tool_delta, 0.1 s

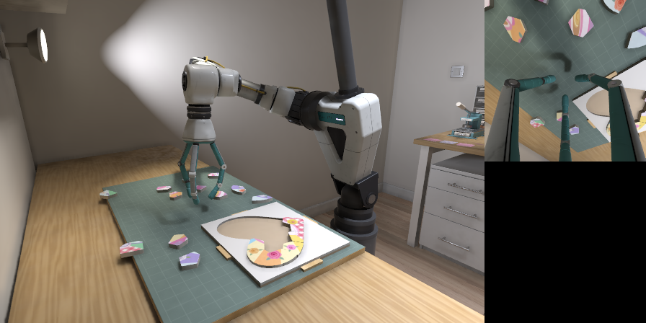R -121 302 715, -6 100 -7, 81 0 -59, 47, tips 0 -30 199, 26 15 199, -26 15 199. Base. Camera 1169, -1 28 96, 100 3 0

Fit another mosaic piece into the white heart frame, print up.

R519426501500505517501t500500500i501500500m500500500 B500500500
